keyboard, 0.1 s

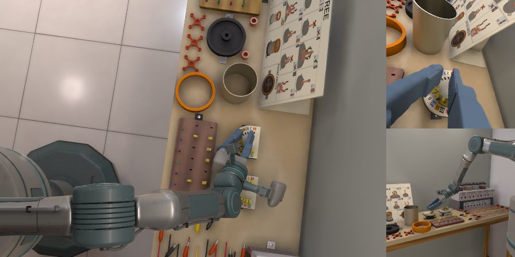R 171 1214 136, 35 60 72, 93 -16 -32, 15. Base. Camera 1301, 1 99 13, 100 -1 0

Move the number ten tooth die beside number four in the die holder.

> a14 r1 w2 k1 q1
